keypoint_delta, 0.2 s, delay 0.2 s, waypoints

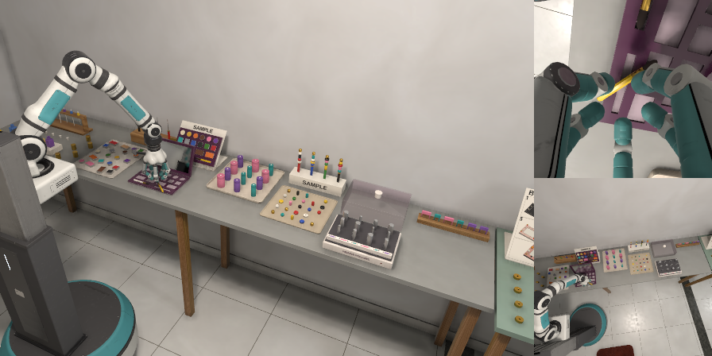R -473 1141 1726, 0 100 0, 89 0 45, 36, tips 0 -26 146, 25 -8 146, 15 21 146, -15 21 146, -25 -8 146. Base. Camera 1219, 2 55 84, 100 -4 0

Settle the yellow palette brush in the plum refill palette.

R508500495498501497505500503t500500500i501501500m500500500r500500500l500501500 B500501500
